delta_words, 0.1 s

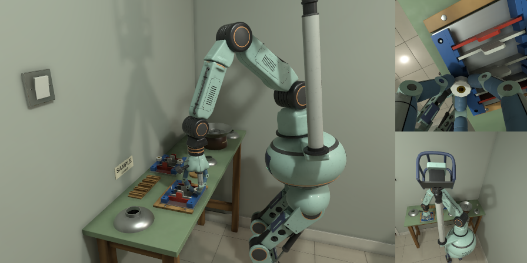R -12 587 998, 1 100 -1, -29 1 96, 22, tips 0 -19 146, 17 9 146, -17 9 146. Base. Camera 634, -1 33 94, 100 2 0

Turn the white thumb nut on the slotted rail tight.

R right 0 tipaway 1 cw 29 close 15t500510496i486493493m513493494 B500500500
